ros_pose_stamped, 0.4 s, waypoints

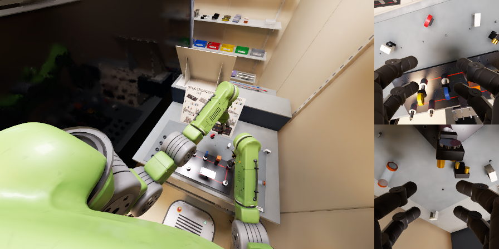R 464 -149 156, 27 -23 -93, 64 77 0, 47, tips 18 -31 147, 18 32 147, -18 30 147, -18 -30 147. L 561 40 225, 0 0 -100, -28 -96 0, 47, tips 18 31 146, 18 -31 147, -18 -31 146, -18 31 146. Base. Camera 102 30 813, 56 24 -79, 39 -92 0
right_pose: {position: {x: 0.4644, y: -0.1489, z: 0.1560}, orientation: {x: 0.335, y: 0.924, z: -0.064, w: 0.172}}
right_gripper: {position: 0.0469}
right_thumb: {thumb_x: 0.0184, thumb_y: -0.0311, thumb_z: 0.1466}
right_index: {index_x: 0.0184, index_y: 0.0318, index_z: 0.1469}
right_middle: {middle_x: -0.0184, middle_y: 0.0301, middle_z: 0.1467}
right_ring: {ring_x: -0.0184, ring_y: -0.0300, ring_z: 0.1467}
left_pose: {position: {x: 0.5609, y: 0.0403, z: 0.2253}, orientation: {x: -0.990, y: 0.142, z: -0.002, w: 0.001}}
left_gripper: {position: 0.0467}
left_thumb: {thumb_x: 0.0181, thumb_y: 0.0314, thumb_z: 0.1463}
left_index: {index_x: 0.0184, index_y: -0.0312, index_z: 0.1466}
left_middle: {middle_x: -0.0184, middle_y: -0.0310, middle_z: 0.1461}
left_ring: {ring_x: -0.0184, ring_y: 0.0313, ring_z: 0.1461}
base: {forward: 0.0000, left: 0.0000, turn_left: 0.000}

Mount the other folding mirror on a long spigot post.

right_pose: {position: {x: 0.4718, y: -0.2743, z: 0.1516}, orientation: {x: 0.340, y: 0.937, z: -0.026, w: 0.074}}
right_gripper: {position: 0.0467}
right_thumb: {thumb_x: 0.0184, thumb_y: -0.0308, thumb_z: 0.1465}
right_index: {index_x: 0.0184, index_y: 0.0325, index_z: 0.1468}
right_middle: {middle_x: -0.0184, middle_y: 0.0316, middle_z: 0.1465}
right_ring: {ring_x: -0.0184, ring_y: -0.0316, ring_z: 0.1465}
left_pose: {position: {x: 0.5324, y: -0.0747, z: 0.1951}, orientation: {x: -0.954, y: 0.299, z: -0.001, w: -0.001}}
left_gripper: {position: 0.0465}
left_thumb: {thumb_x: 0.0181, thumb_y: 0.0315, thumb_z: 0.1463}
left_index: {index_x: 0.0184, index_y: -0.0312, index_z: 0.1465}
left_middle: {middle_x: -0.0184, middle_y: -0.0311, middle_z: 0.1460}
left_ring: {ring_x: -0.0184, ring_y: 0.0314, ring_z: 0.1461}
base: {forward: 0.0000, left: -0.0001, turn_left: 0.000}
